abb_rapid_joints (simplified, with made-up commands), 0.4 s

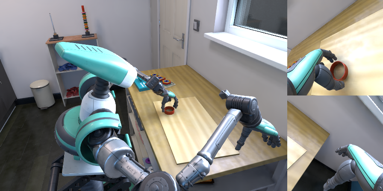R joints 121 71 -81 98 -99 80 -152, 591 -349 194, 0 0 -100, 100 -1 0, 96, tips 15 -12 123, 21 106 124, 4 106 125, -13 107 122, -28 104 102. L joints 111 62 -92 135 56 -88 88, 484 170 40, 0 -1 -100, -97 -25 0, 70, tips 15 -4 125, 24 -89 126, 6 -90 126, -10 -40 66, -21 -39 60. Torso joints 131. Base. Camera 115 -746 696, 20 84 -50, 97 -25 -5
T_ROB_R: MoveAbsJ [121.1,70.6,-80.5,97.9,-99.0,79.6,-152.0], v10, fine, tool0;
T_ROB_R: g_MoveTo 96.0;
T_ROB_R: Set_thumb [14.9,-12.0,123.1];
T_ROB_R: Set_index [21.1,105.6,124.2];
T_ROB_R: Set_middle [3.9,106.3,125.3];
T_ROB_R: Set_ring [-12.5,106.7,121.6];
T_ROB_R: Set_little [-28.2,104.4,102.2];
T_ROB_L: MoveAbsJ [110.6,61.6,-92.0,134.5,56.0,-88.0,88.2], v10, fine, tool0;
T_ROB_L: g_MoveTo 70.2;
T_ROB_L: Set_thumb [15.0,-4.2,124.7];
T_ROB_L: Set_index [24.1,-89.3,125.6];
T_ROB_L: Set_middle [6.3,-89.6,125.6];
T_ROB_L: Set_ring [-9.5,-39.9,66.0];
T_ROB_L: Set_little [-21.5,-38.8,59.6];
Set_torso [130.9];
Set_base [0.0,0.0,0.0];

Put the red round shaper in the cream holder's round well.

T_ROB_L: MoveAbsJ [109.7,61.7,-92.6,134.5,54.7,-87.4,88.6], v20, fine, tool0;
T_ROB_L: g_MoveTo 57.6;
T_ROB_L: Set_thumb [15.1,-9.2,124.7];
T_ROB_L: Set_index [24.1,-82.3,125.6];
T_ROB_L: Set_middle [6.3,-80.9,125.6];
T_ROB_L: Set_ring [-9.6,-39.9,65.7];
T_ROB_L: Set_little [-21.3,-38.8,59.6];
